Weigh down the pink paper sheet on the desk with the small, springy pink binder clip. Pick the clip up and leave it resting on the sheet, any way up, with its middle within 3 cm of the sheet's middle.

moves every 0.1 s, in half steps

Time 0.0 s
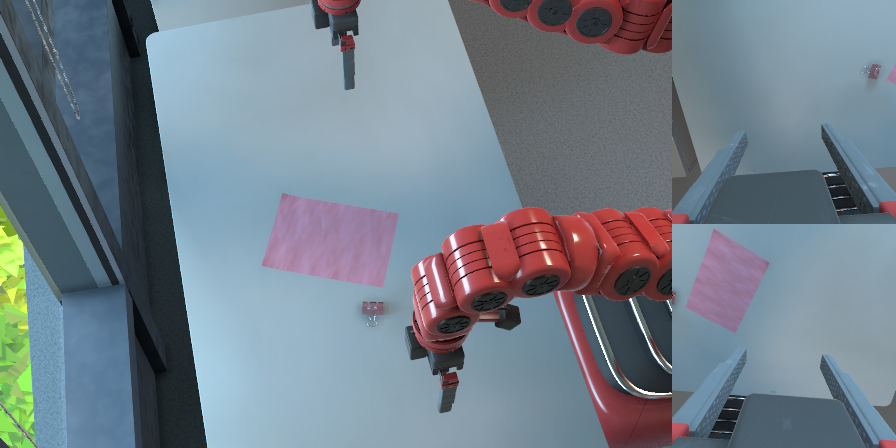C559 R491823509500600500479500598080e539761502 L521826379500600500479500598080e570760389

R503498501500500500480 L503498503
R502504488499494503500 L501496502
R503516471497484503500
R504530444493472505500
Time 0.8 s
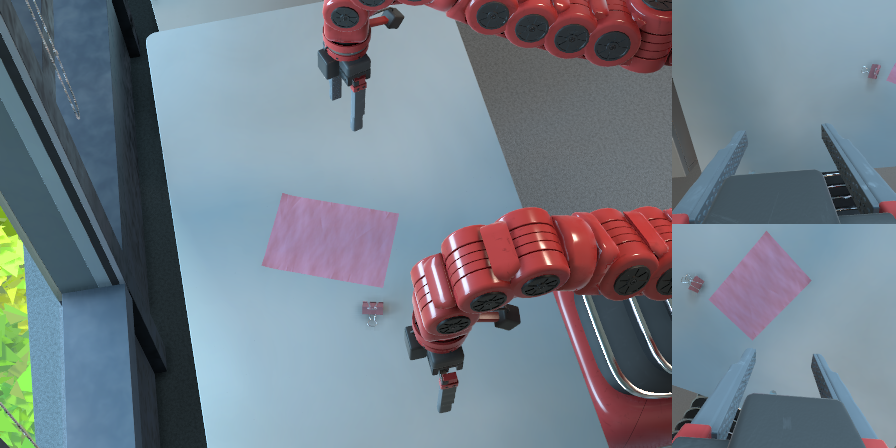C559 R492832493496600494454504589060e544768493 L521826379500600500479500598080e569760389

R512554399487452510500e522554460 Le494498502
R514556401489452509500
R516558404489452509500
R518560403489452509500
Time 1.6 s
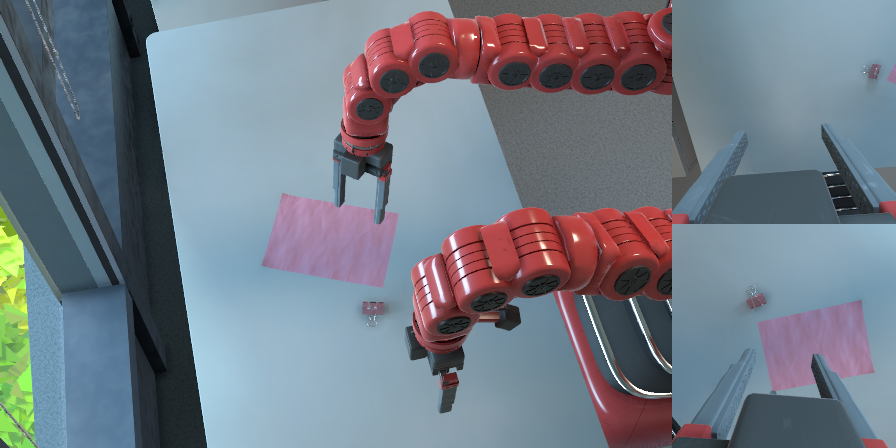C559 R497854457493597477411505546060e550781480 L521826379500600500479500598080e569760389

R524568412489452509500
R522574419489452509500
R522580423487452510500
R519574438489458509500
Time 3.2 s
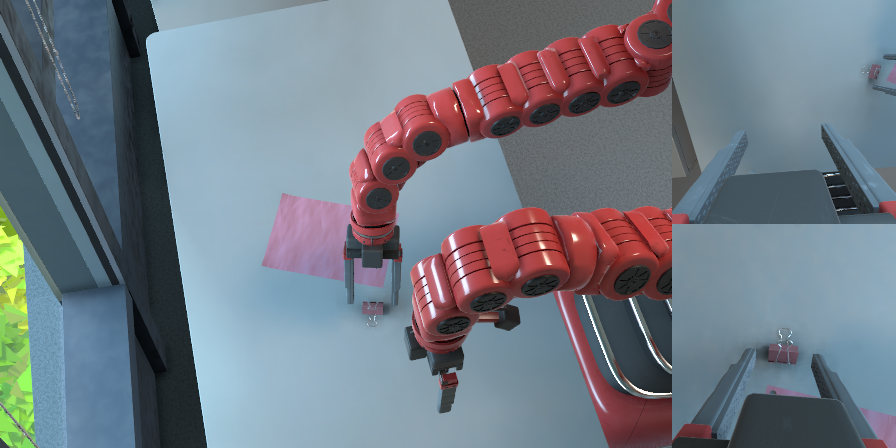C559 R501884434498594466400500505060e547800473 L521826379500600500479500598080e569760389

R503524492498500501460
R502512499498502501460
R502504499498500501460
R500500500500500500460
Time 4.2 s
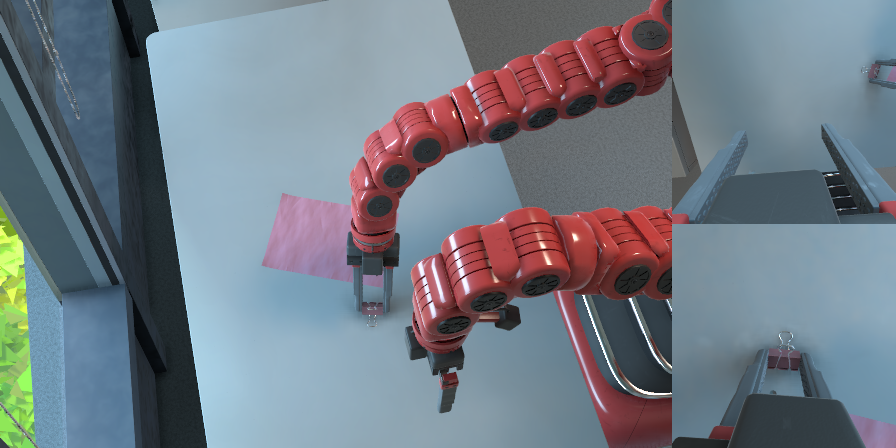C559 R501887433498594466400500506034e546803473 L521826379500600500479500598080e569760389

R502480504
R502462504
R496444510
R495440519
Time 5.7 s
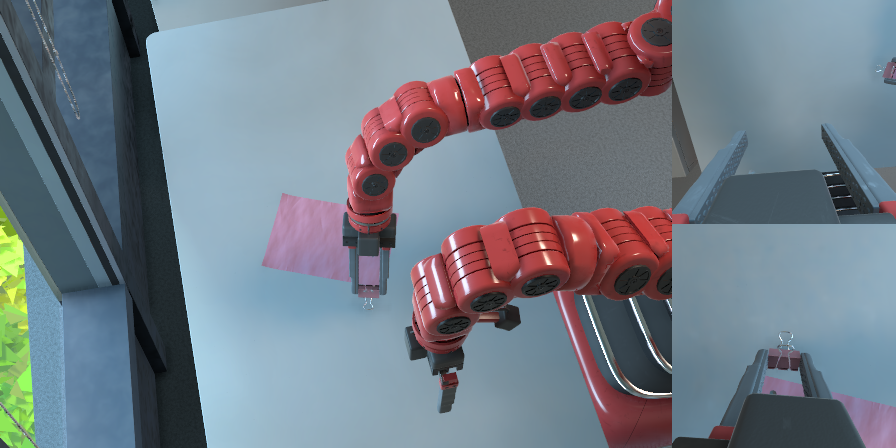C559 R500877436498594466400500506034e547796474 L521826379500600500479500598080e569760389

R503496503
hold
hold
R491494521500504500500
R479492542500510500500
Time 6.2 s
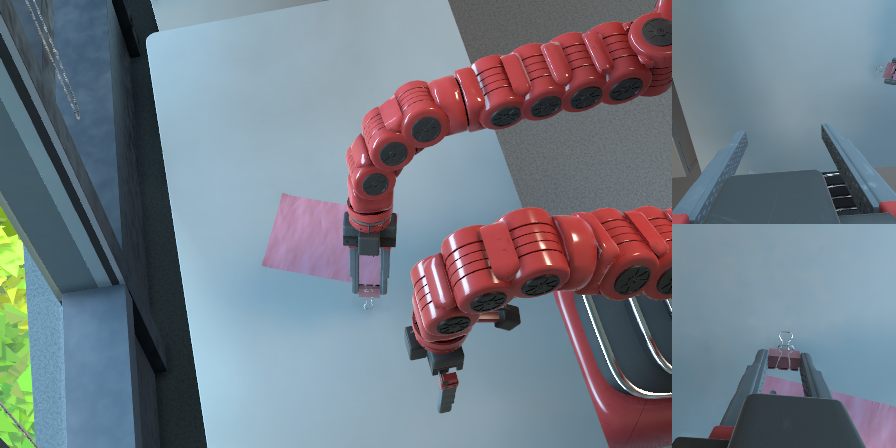C559 R500877436498594466400500506034e547796474 L521826379500600500479500598080e569760389

R464490569500516500500
R456492586500520500500
R452498596500522500500
R449506600500524500500
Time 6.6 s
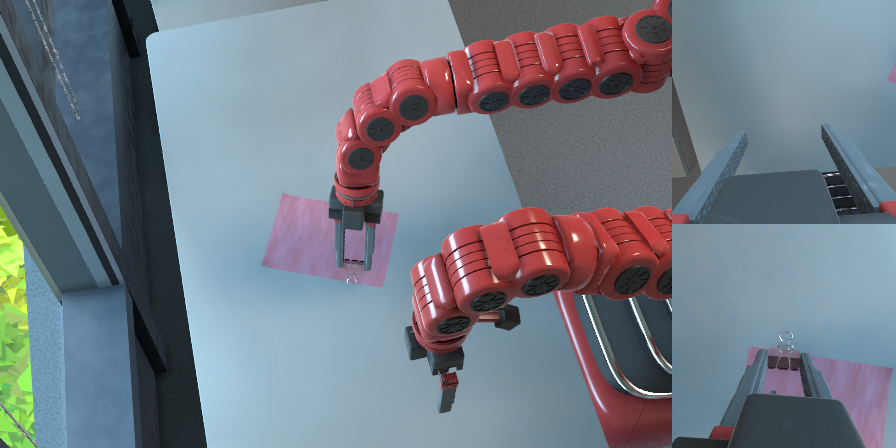C559 R492876449494594466401500516034e544796482 L521826379500600500479500598080e569760389

R452522596500524500500
R456536590500524500500
R468546568500518500500
R481550543
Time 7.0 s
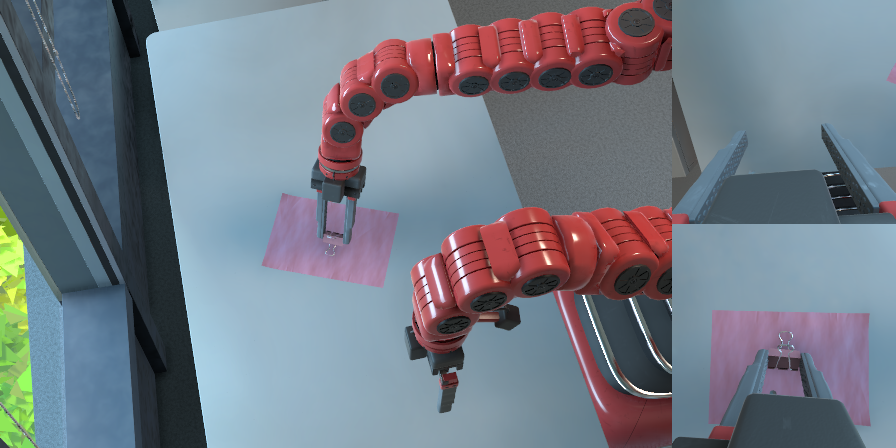C559 R485880463491594467404500528034e539800492 L521826379500600500479500598080e570760389

R491540521499506503500
R498526510
hold
R503500501
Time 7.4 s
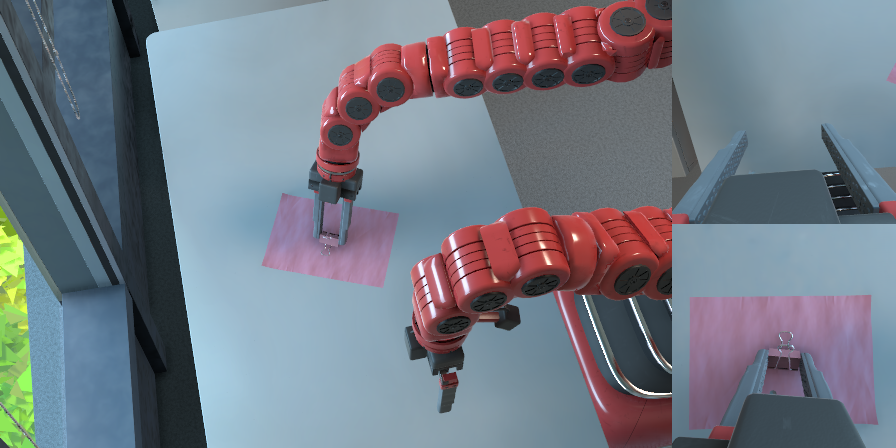C559 R483887467489594467405500532034e538804494 L521826379500600500479500598080e570760389

R503498501
hold
hold
R503498501500500500510
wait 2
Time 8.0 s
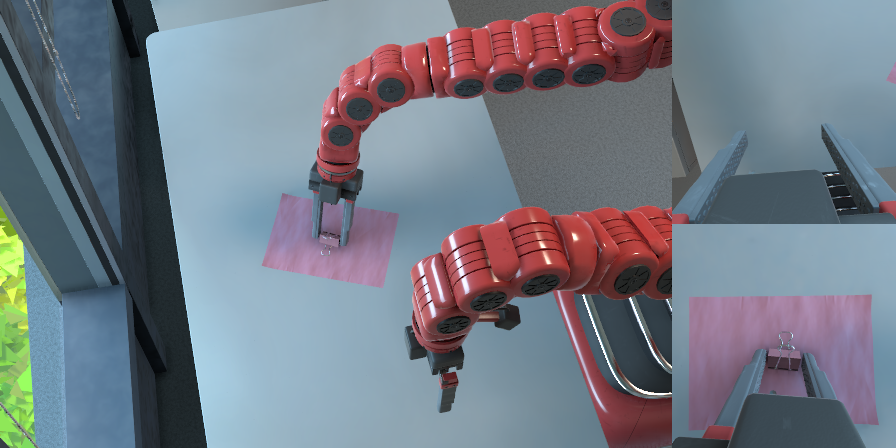C559 R483887467489594467405500532043e538804494 L521826379500600500479500598080e569760389

R502496504
R503484507500500500516
R505464513
R509432520
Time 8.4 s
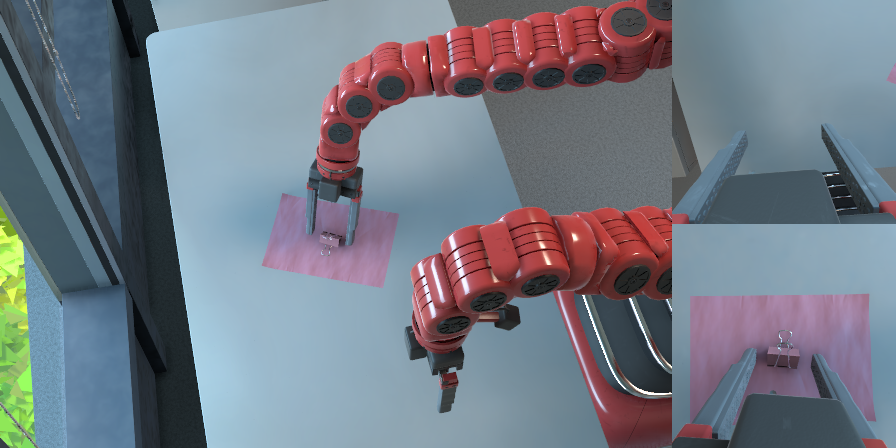C559 R483885468489594468405500532060e538803494 L521826379500600500479500598080e570760389

R512400523
R511390526
R509400520
R505428513
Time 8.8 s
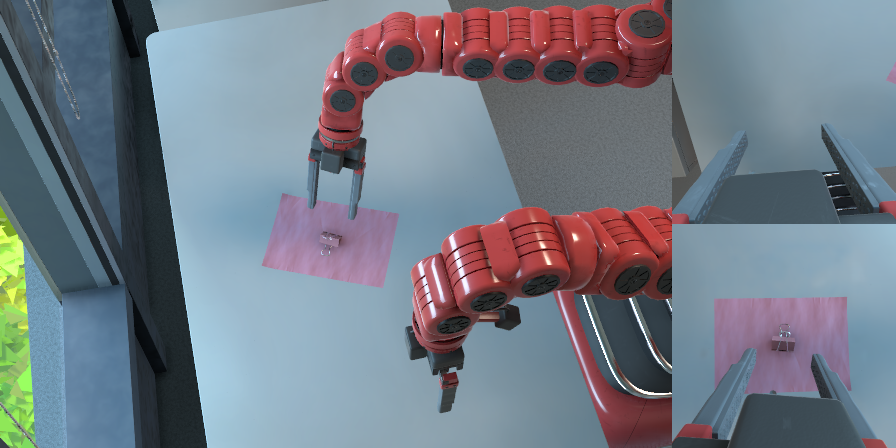C559 R485869471488594467405499532060e542793495 L521826379500600500479500598080e569760389

hold
hold
R503496503
hold
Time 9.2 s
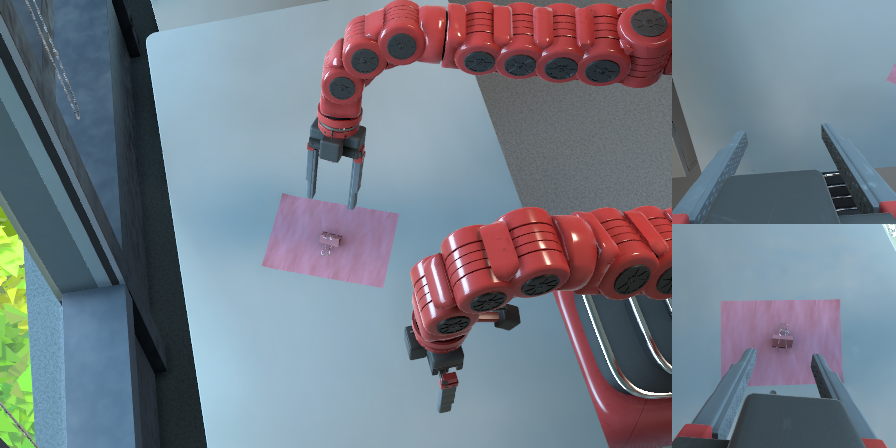C559 R485864472489594468405500532060e542791495 L521826379500600500479500598080e569760389

hold
hold
R503498501
hold
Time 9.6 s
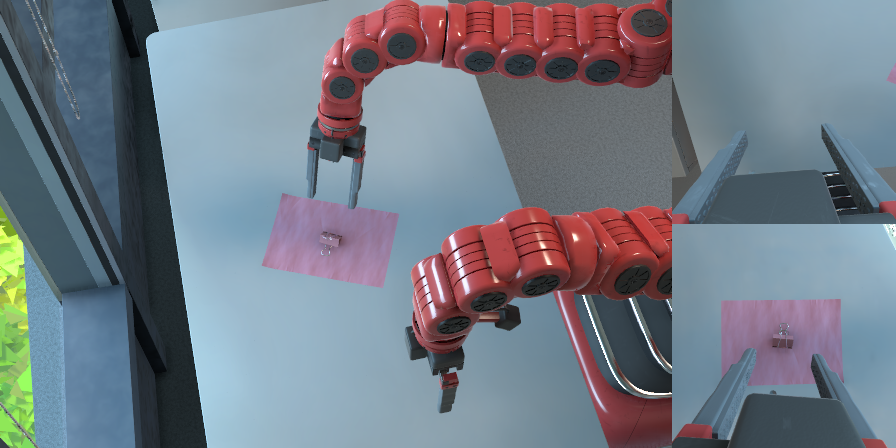C559 R485864472489594468405500532060e542791495 L521826379500600500479500598080e570760389

hold
hold
hold
hold
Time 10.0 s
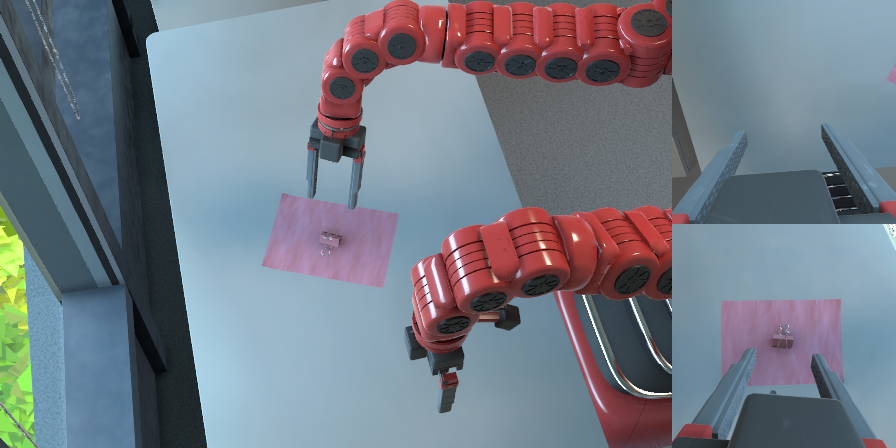C559 R485864472489594468405500532060e542791495 L521826379500600500479500598080e569760389

done
